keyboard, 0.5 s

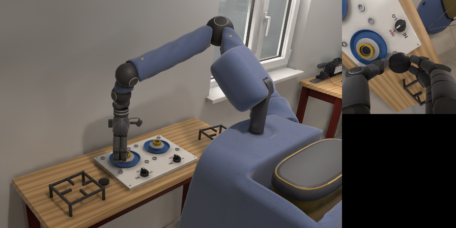R -165 763 1259, -1 100 -1, 7 -1 -100, 51, tips 0 -37 176, 15 36 178, -15 36 178. Base. Camera 871, 2 41 91, 100 -6 0

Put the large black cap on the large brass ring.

> d4 f19 w105 x15
